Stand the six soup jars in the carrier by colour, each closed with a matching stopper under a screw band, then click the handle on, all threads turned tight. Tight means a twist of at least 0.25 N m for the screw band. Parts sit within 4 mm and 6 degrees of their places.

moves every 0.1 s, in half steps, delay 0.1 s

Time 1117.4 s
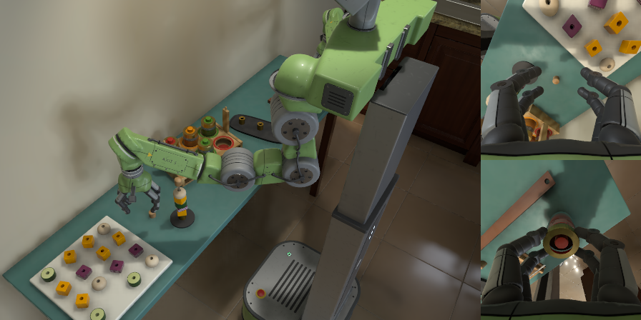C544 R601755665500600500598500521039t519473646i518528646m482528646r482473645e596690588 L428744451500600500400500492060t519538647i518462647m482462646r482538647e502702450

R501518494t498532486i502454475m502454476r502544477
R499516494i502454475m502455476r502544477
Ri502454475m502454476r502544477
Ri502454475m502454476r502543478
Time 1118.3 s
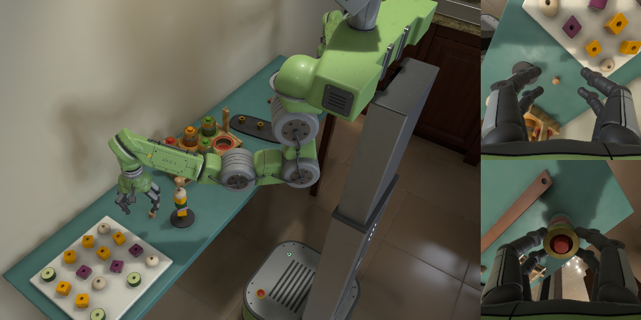C544 R601756665500600500599500514039t519474646i518529646m482528646r482474645e596692588 L428744451500600500400500492060t519538647i518462647m482462646r482538647e502702450

R502514496500604500500i503454475m503454476r503543478
R500514496500616500500i503454475m503454476r503543478
R502514496500622500500i503454475m503454476r503543478
R501514494500622500500i503453475m503454476r503543478
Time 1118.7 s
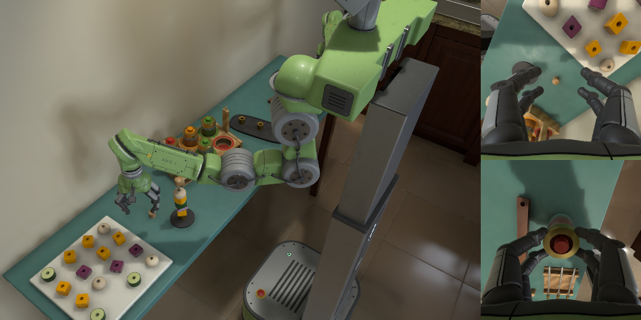C544 R601757665500600501583500444039t519473646i518529646m482528646r482474645e596695588 L428744451500600500400500492060t519538647i518462647m482462646r482538647e502702450

R501514494500622500500i503454475m503454476r503543478
R499514494498622502500i503454475m503454476r503544478
R499514494498622502500i503453474m503454475r503544477
R499514494500620500500i503453474m503454475r503544477
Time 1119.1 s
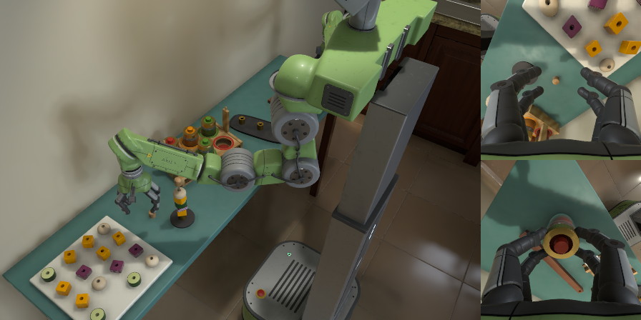C544 R601757665500600500512500401039t519473646i518528646m482528646r482474645e596699588 L428744451500600500400500492060t519538647i518462647m482462646r482538647e502702450

R499514494500620500500t498533485i503453474m503454475r503544477
R499514494500622502500i503453475m503454476r503544477
R501514494500622502500i503454475m503455476r503544477
R499514494498622500500i503454475m503454476r503544477
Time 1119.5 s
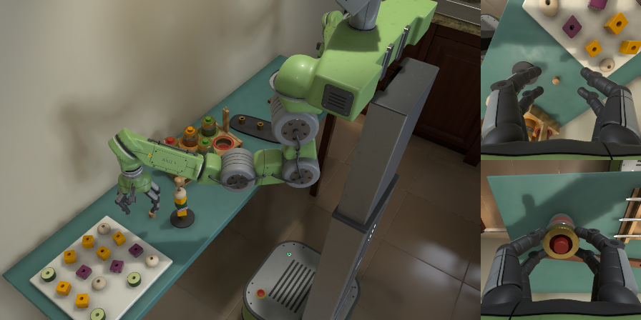C544 R601757665500600501434501425039t519473646i518528645m482527645r482473645e596702588 L428744451500600500400500492060t519538647i518462647m482462646r482538647e502702450

R500514496498622500500i503454475m503454476r503544477
R499514494500622502500t499533485i503454475m503454476r503544477
R499514494500622502500i503454475m503454476r503544477
R499514494500622500500i503454475m503454476r503544477
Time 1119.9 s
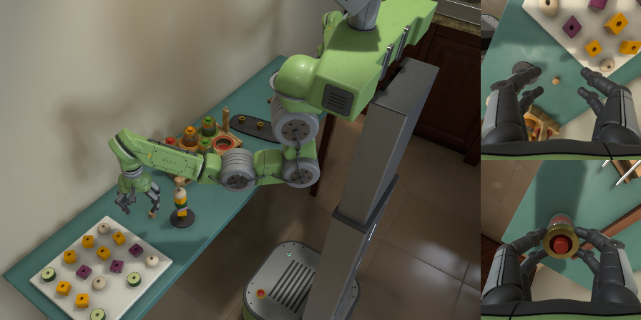C544 R601757665500600501400500500039t519473646i518528645m482527645r482473645e596705589 L428744451500600500400500492060t519538647i518462647m482462646r482538647e502702450

R500514496500622500500i503454475m503454476r503544477
R500514496500622500500i503454475m503454476r503544477
R500514496500622502500i503454475m503454476r503544477
R500514496500622502500i503454475m503454476r503544477
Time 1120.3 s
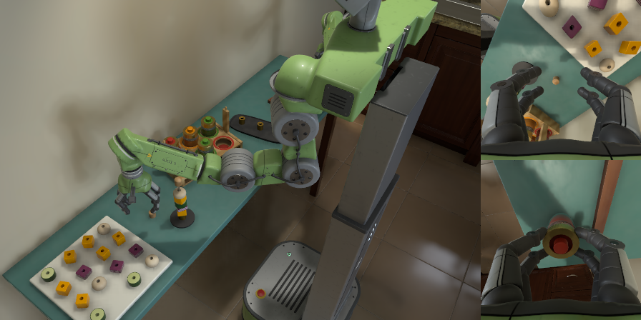C544 R601757665501600500434500575039t519473646i518528645m482527645r482473645e596707589 L428744451500600500400500492060t519538647i518462647m482462646r482538647e502702450

R500514496500622500500i503454475m503454476r503544477
R500514496500622500500i503454475m503454476r503544477
R500514496500622500500i503454475m503454476r503544477
R500514496500614500500i503454475m503454476r503544477
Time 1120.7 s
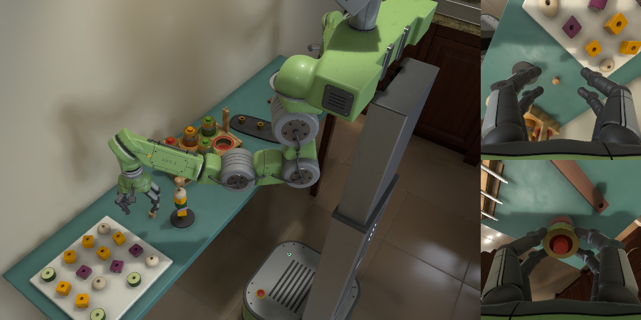C544 R601757665500600500513500599039t519473646i518528645m482527645r482473645e596709590 L428744451500600500400500492060t519538647i518462647m482462646r482538647e502702450

R502514498500600500500i503454475m503454476r503544477
R502514498500572500500i503454475m503454476r504544477
R502514498500536500500i503454475m504454476r504544477
Ri504454475m504454476r504544477
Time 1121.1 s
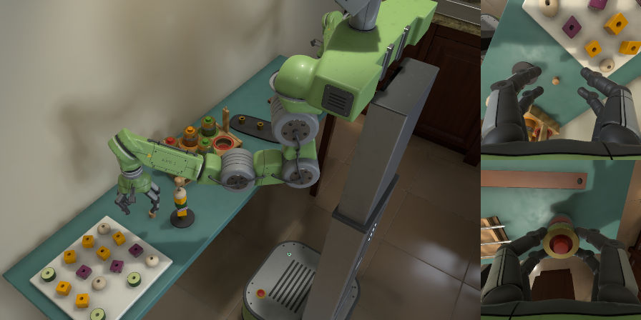C544 R601757665500600500567500574039t519473646i518528645m482527645r482473645e596710590 L428744451500600500400500492060t519538647i518462647m482462646r482538647e502702450

Ri504454475m504454476r504544477
Ri504454475m504454476r504544477
R502506498i504454475m504454476r504544477
R502492498i504454475m504454476r504544477
R502486498500484498500i504453475m504454476r504544477
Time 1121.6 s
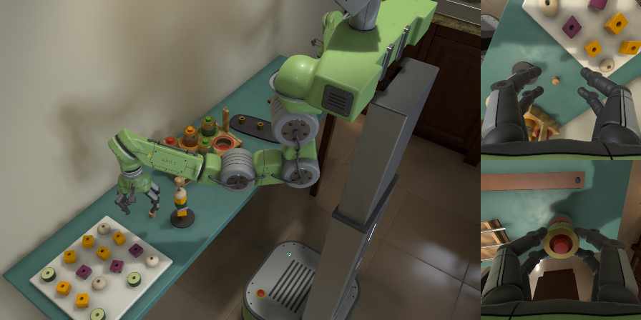C544 R601757665500600500568501573039t519473646i518528645m482527645r482473645e596710590 L428744451500600500400500492060t519538647i518462647m482462646r482538647e502702450

R500486498500452498500i504453474m504454475r504544476
R502488498500420500500i504453474m504454475r504544476
R501492494500396500500i504454474m504454475r504544476
R502494496500384500500i504454475m504454476r504544477e500484496 Le498502500
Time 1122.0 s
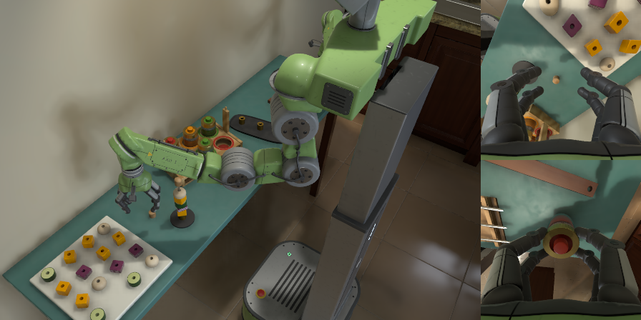C544 R601756665500600499535501594039t519473646i518528646m482527645r482473645e596710590 L428744451500600500400500492060t519538647i518462647m482462646r482538647e502702450

R500496498500380500500i504454475m504454476r504544477
R500496500498380500500i504453474m504454475r504544476
R500500496498382500500i504453474m504454475r504544476
R500494498500382500500i504453474m504454475r504544476
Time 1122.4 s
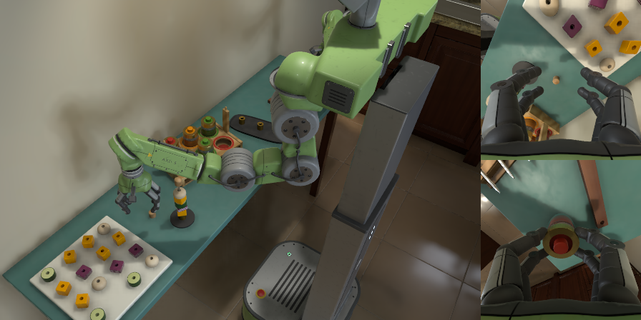C544 R601756665500600499453501588039t519473646i518528646m482527645r482473645e596707589 L428744451500600500400500492060t519538647i518462647m482462646r482538647e502702450

R500494496500380500500i504454474m504454475r504544476
R502496496498380500500i504454474m504454475r504544476
R502496498498382500500t498533485i504454474m504454475r504544476
R500496498500380500500i504453474m504454475r504544476
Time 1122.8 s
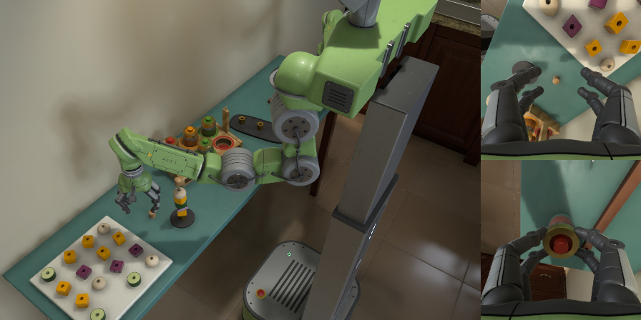C544 R601756665500600499403500524039t519473646i518528645m482527645r482473645e596705589 L428744451500600500400500492060t519538647i518462647m482462646r482538647e502702450

R500496498500380500500i504453474m504454475r504544476
R500496496498380500500i504454474m504454475r504544476
R502494498498380500500i504454474m504454475r504544476
R500498496500388500500i504454474m504454475r504544476
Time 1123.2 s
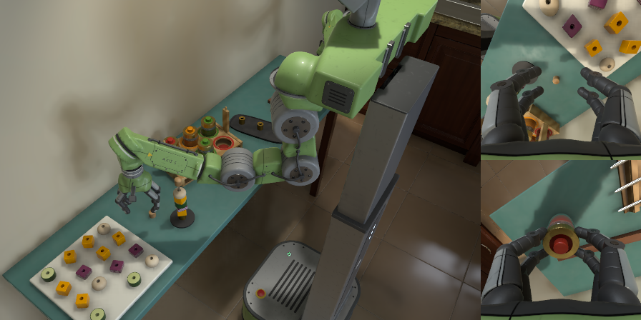C544 R601756665500600499418500443039t519473646i518528645m482527645r482473645e596703588 L428744451500600500400500492060t519538647i518462647m482462646r482538647e502702450

R500502496500402500500i504453474m504454475r504544476
R500510496500430500500i504453474m504454475r505544476
R502518496500466500500i504453474m504454475r505544476
R501530492i504454474m505454475r505544476
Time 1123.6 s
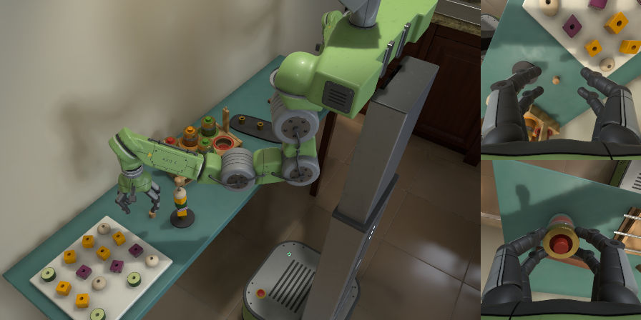C544 R601757665500600500465500406039t519473646i518528645m482527645r482473645e596701588 L428744451500600500400500492060t519538647i518462647m482462646r482538647e502702450

R501546488500500500500i504453475m505454476r505544477
R501552488
R501552488t499533484i500454476r500545476
R501552490
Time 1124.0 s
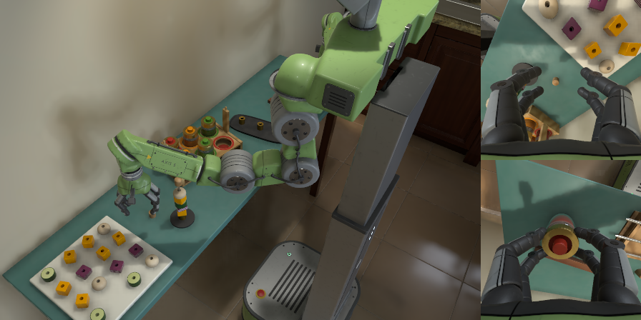C544 R601758665501600503467503406039t519472646i518527645m482526644r482472645e596702588 L427745450500600501400500492060t519538647i518462647m482462646r482538647e502702450

hold
hold
R501552490494534501500
R501552490494572501500
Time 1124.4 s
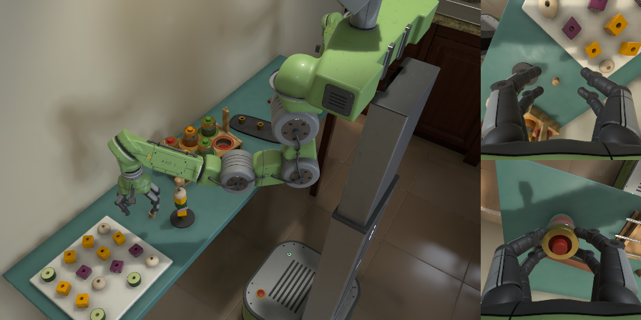C544 R601758665500600503465503406039t519472645i518527644m482526644r482472645e596702588 L428745450500600501400500492060t519538647i518462647m482462646r482538647e502702450

R501552490494602503500
R501552490494616503500
R501552490496624502500
R501552490496626502500
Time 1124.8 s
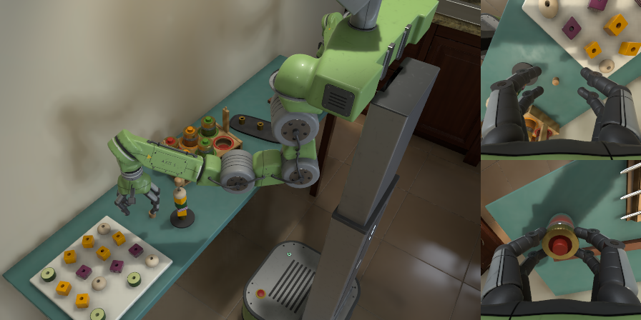C544 R601758665500600502413501451039t519472645i518527644m482526644r482472645e596704588 L428745450500600501400500492060t519538647i518462647m482462646r482538647e502702450

R501552488496626502500
R501552488494626503500
R501552488494626503500
R501552488496626504500
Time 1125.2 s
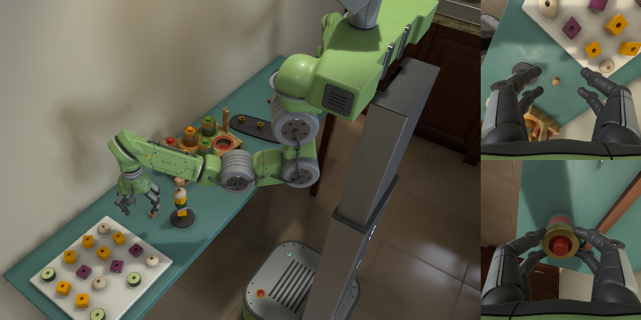C544 R601758665501600502406500535038t519473645i518527644m482526644r482472645e596707588 L428745450500600501400500492060t519538647i518462647m482462646r482538647e502702450

R501552488496626504500
R501552488496626504500
R499552490496626502500
R499552490496626502500
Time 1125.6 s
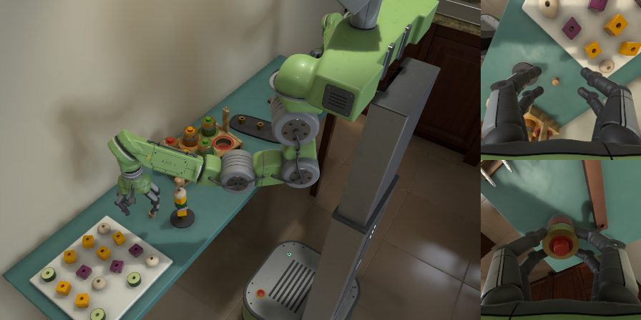C544 R601758665501600502466498594038t519473644i518528644m482527645r482473644e596708589 L428745450500600501400500492060t519538647i518462647m482462646r482538647e502702450

R499552490496626502500
R501552490496622502500
R501506508498486500500
hold
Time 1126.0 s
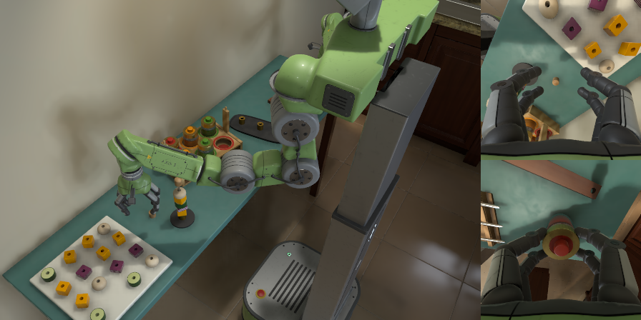C544 R601758664501600502542498591038t519473644i518528645m482527645r482473644e596709589 L428745450500600501400500492060t519538647i518462647m482462646r482538647e502702450

hold
hold
hold
R502510496
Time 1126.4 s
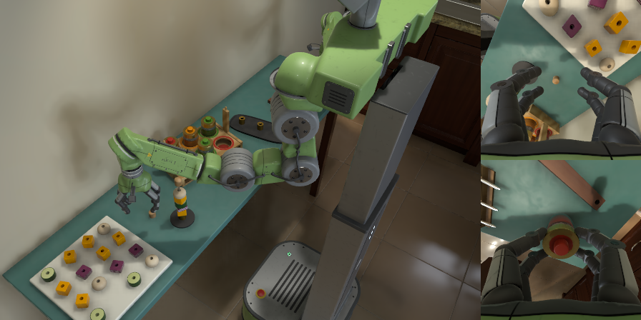C544 R601758666501600501512499599039t519473644i518528645m482527645r482473644e596709589 L428744451500600500400500492060t519538647i518462647m482462646r482538647e502702450

R500508496
R488492487498498502500
R473474477498494502500
R454458467498488500500
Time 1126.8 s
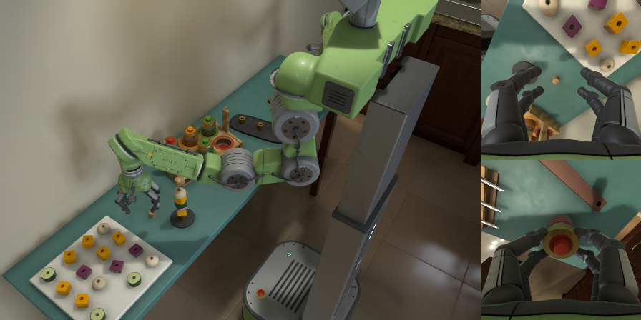C544 R600757665500600501510499599039t519473644i518528645m482527645r482473644e595709589 L428744451500600500400500492060t519538647i518462647m482462646r482538647e502702450

R437452457500484500500
R421452445500480500500
R410458438500476500500
R402464435498474500500
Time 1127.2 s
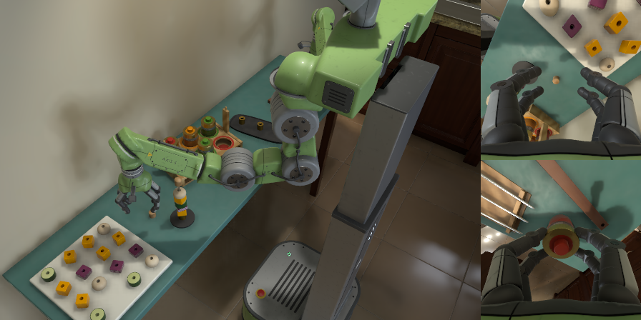C544 R586749656500600501497499600039t519473644i518528645m482527645r482473644e590710583 L428744451500600500400500492060t519538647i518462647m482462646r482538647e502702450

R397468432498472500500
R391470426498470500500
R388474423498470502500
R386476419498470502500
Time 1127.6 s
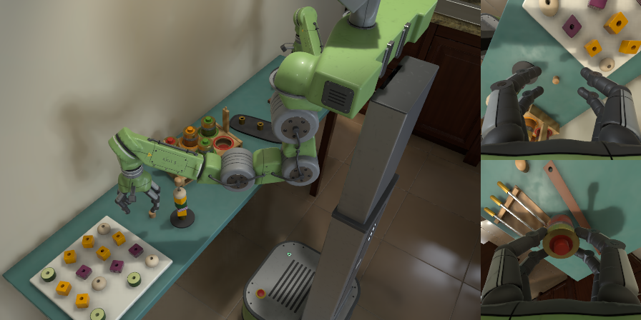C544 R565743642501600501477499597039t519473644i518528645m482527645r482473644e583709573 L428744451500600500400500492060t519538647i518462647m482462646r482538647e502702450

R385478417500468500500
R387480415500466500500
R389482412498466500500
R391482410498464502500
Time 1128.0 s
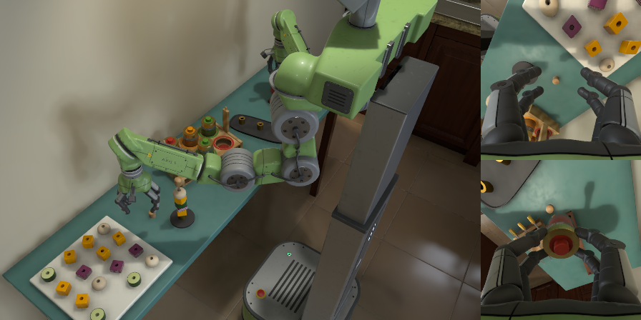C544 R542740625501600501455499589039t519473644i518528645m482527645r482473644e576706562 L428744451500600500400500492060t519538647i518462647m482462646r482538647e502702450

R394484406498464502500
R402486403498464502500
R409486398500464500500
R421488395500464500500
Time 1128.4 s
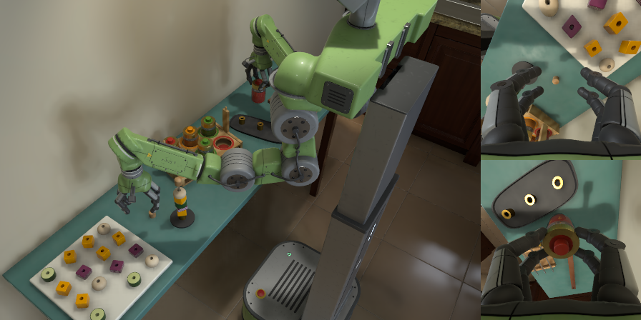C544 R521737606500600501433500575039t519473644i518528645m482527645r482473644e571703554 L428744451500600500400500492060t519538647i518462647m482462646r482538647e502702450

R432490389498464502500
R450490385498464502500
R464492381498462500500
R478494382498464500500
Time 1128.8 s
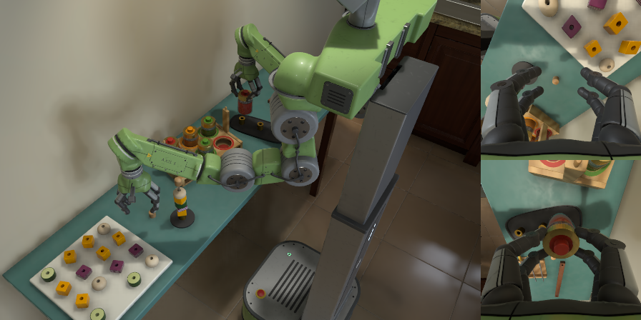C544 R508735584500600501416500555039t519473644i518528645m482527645r482473644e569701546 L427744451500600500400500492060t519538647i518462647m482462646r482538647e502702450

R486496383498466500500e523486459 Le498502500
R483500393498468500500e514490468
R473504407498468500500e495498478
R453512429498472500500e473506489
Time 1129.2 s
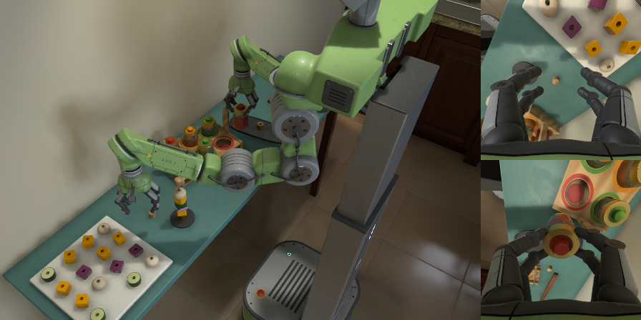C544 R504736561501600501405500533039t519473644i518528645m482527645r482473644e572699538 L428744451500600500400500492060t519538647i518462647m482462646r482538647e502702450

R438516451498474502500e455502497
R430524474498480502500t499532486m500454475e444506503 Le498500500
R435528492498484502500e448504506
R458526499
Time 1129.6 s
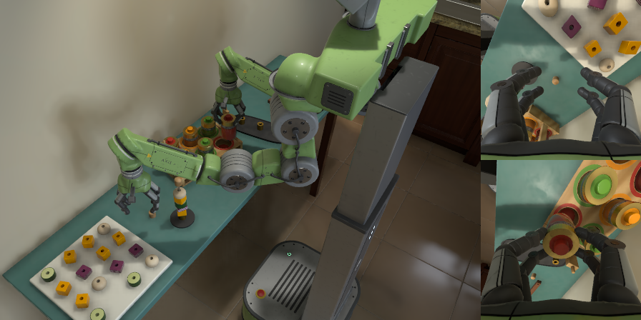C544 R491740551501600501401501516039t520473644i518528645m482527645r482473644e565700536 L427745451500600500400500492060t519538647i518462647m482462646r482538647e502703450

R486518502
R502510502500500502500
R506502501
R504500502
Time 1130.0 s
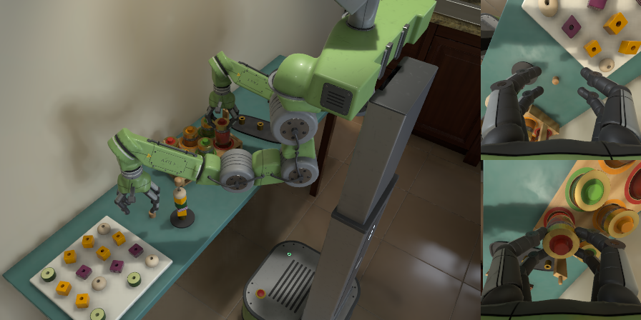C544 R487744551500600501401500513038t520473644i518528645m482527645r482473644e560702537 L427744451500600500400500492060t519538647i518462647m482462646r482538647e502703450

hold
hold
hold
hold
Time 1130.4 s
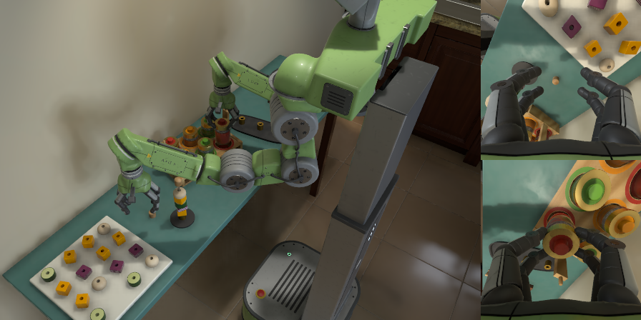C544 R487744552500600500401500513038t520473644i518528645m482527645r482473644e560702537 L427745451500600500400500492060t519538647i518462647m482462646r482538647e502703450

hold
hold
R506498503
hold
hold
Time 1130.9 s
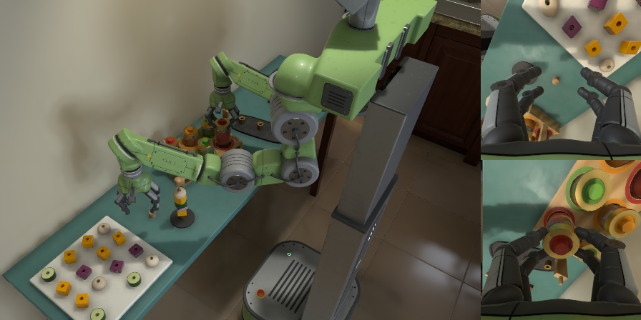C544 R487744552500600501401500513038t520473644i518528645m482527645r482473644e561702537 L428744451500600500400500492060t519538647i518462647m482462646r482538647e502703450

hold
R508498499
R512502499
R510518499498500500500
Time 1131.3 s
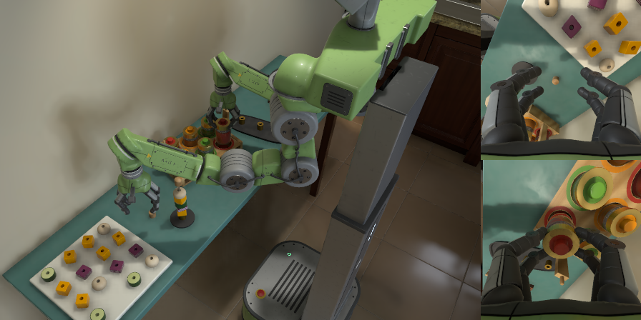C544 R488745552500600501401500513038t520473644i518528645m482527645r482473644e561702537 L427744451500600500400500492060t519538647i518462647m482462646r482538647e502703450

R506534499
R502544500
R502542502
R502534500
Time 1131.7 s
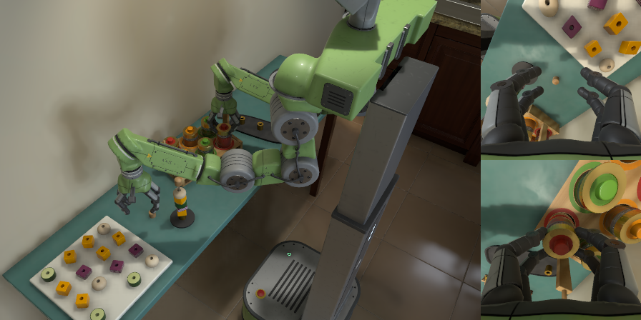C544 R489752552500600500401500513038t520473644i518528645m482527645r482473644e562706537 L427744451500600500400500492060t519538647i518462647m482462646r482538647e502703450

R504518500
R504506500
hold
hold
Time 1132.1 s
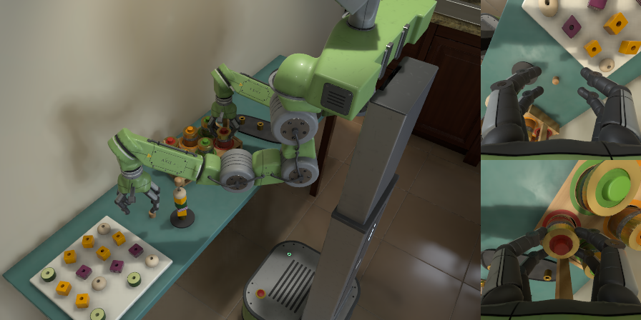C544 R489756552500600500401500513038t520473644i518528645m482527645r482473644e563709537 L427744451500600500400500492060t519538647i518462647m482462646r482538647e502703450

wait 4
R502500500
hold
hold
hold
R502502502t499517495i500474492m500474491r500525492
Rt500501500i500499500m500499500r500501500
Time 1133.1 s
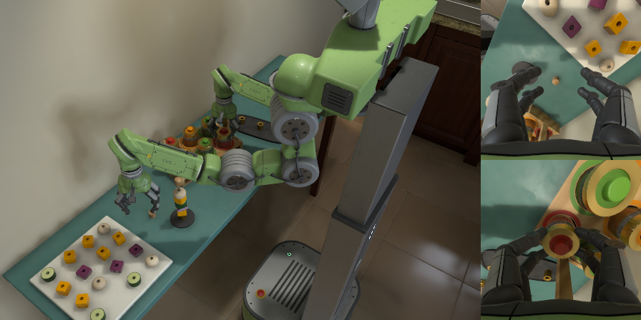C544 R489756552500600500401500513039t520473644i518528645m482527645r482473644e563709537 L428744451500600500400500492060t519538647i518462647m482462646r482538647e502703450

Rt500499500i500501500m500501500r500499500
Rt500499500i500501500m500502500
R502502502t500499499i500501500m500502500r500499500
Rt500499499i500502500m500502500r500499500
Rt500497499i500504500m500504500r500498500
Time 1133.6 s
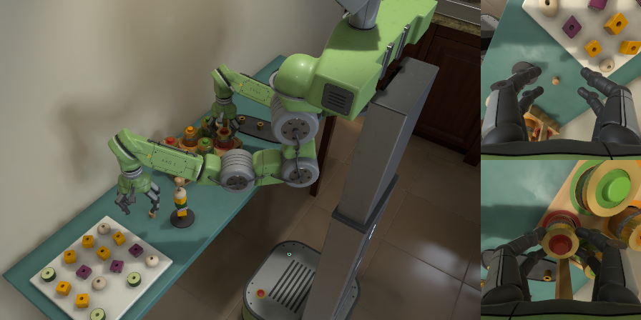C544 R489756552500600500401500513044t520470645i518530645m482530646r482470645e563709537 L428744451500600500400500492060t519538647i518462647m482462646r482538647e502703450

Rm500503500r500498500
Rt499498500i500502500m500502500r500498500
Rm500501500
Rt499499502i500501501m500502501r500498501
Rt499498502i500502501m500503501r500497501
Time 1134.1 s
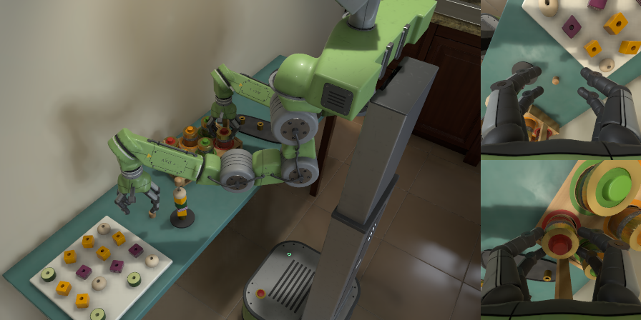C544 R489756552500600500401500513052t519466645i518534646m482534646r482467645e563709537 L427744451500600500400500492060t519538647i518462647m482462646r482538647e502703450

hold
Rt499498501r500498501
R502482500
R504456500
R505422505500498500500
R508396515500494500500
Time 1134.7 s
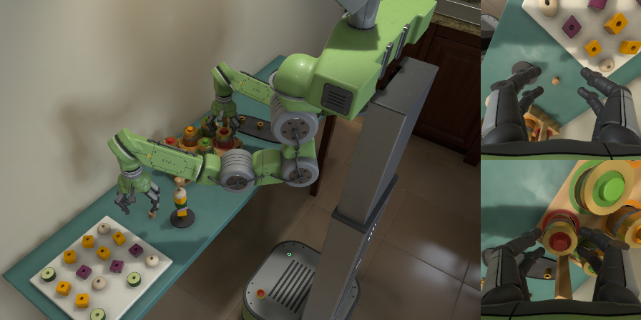C544 R489752552500600500401500513055t518464647i518535646m482535647r482464647e562707537 L427744451500600500400500492060t519538647i518462647m482462646r482538647e502703450

R515392539500482500500
R527412571500466498500
R538446602500452498500e504460532 Le498498500
R546476617500444498500e506486537
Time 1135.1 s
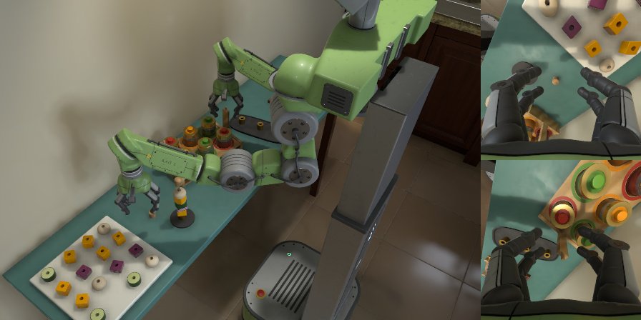C544 R491733559500600500400500501055t518464647i518535646m482535647r482464647e562694539 L427744450500600500400500492060t519538647i518462647m482462646r482538647e502703450

R551498621500440498500e510500537
R552510619502438498500
R556518616502438500500
R560524614502438500500
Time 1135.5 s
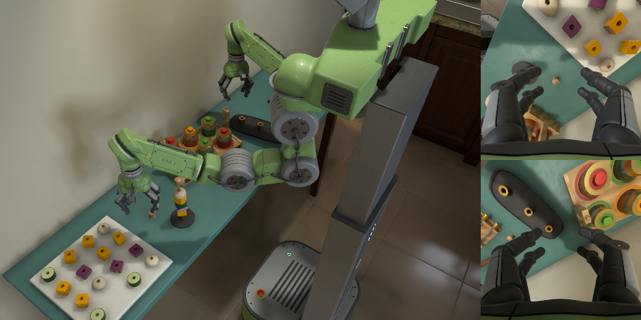C544 R500731584500600499408500461055t518464647i518535646m482535647r482464647e564692547 L427744451500600500400500492060t519538647i518462647m482462646r482538647e502703450

R564528611502438500500
R565530609502438500500e511508541 Le498498500
R569532607502438500500
R571532604502438500500
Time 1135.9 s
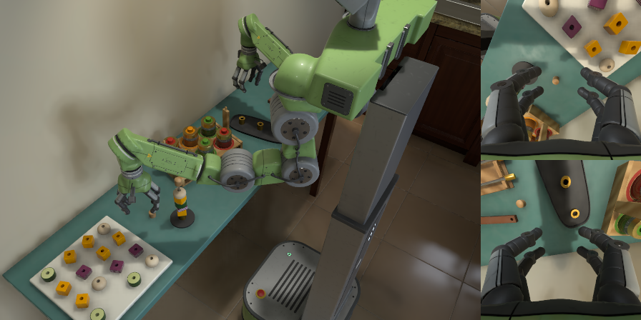C544 R512736606500600499433499425055t518464647i518535646m482535647r482464647e567693555 L428744451500600500400500492060t519538647i518462647m482462646r482538647e502703450

R575534602502438500500
R578534597502438500500
R582536595502438500500
R584536593502438500500
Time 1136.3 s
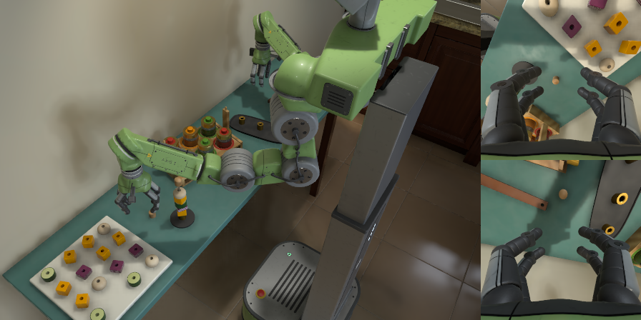C544 R527743628500600499471499404055t518464647i518535646m482535647r482464647e570693564 L428744451500600500400500492060t519538647i518462647m482462646r482538647e502702450

R585536591502438500500
R587536588502440500500
R591538586502440500500
R595538583502440500500
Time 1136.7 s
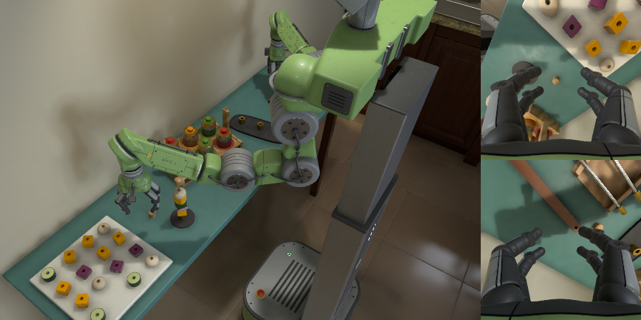C544 R545750646500600499514499401055t518464647i518535646m482535647r482464647e574692575 L428744451500600500400500492060t519538647i518462647m482462646r482538647e502702450

R596538581502440500500
R598538577504442500500
R588534566504448500500
R575528554502456500500
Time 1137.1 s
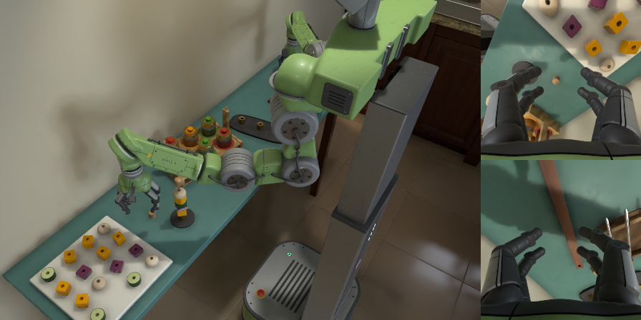C544 R564758663500600499553499415055t518464647i518535646m482535647r482464647e580689588 L428744451500600500400500492060t519538647i518462647m482462646r482538647e502702450

R553520536502468500500
R531514521504482500500
R513508509504492500500
R504502504502496500500
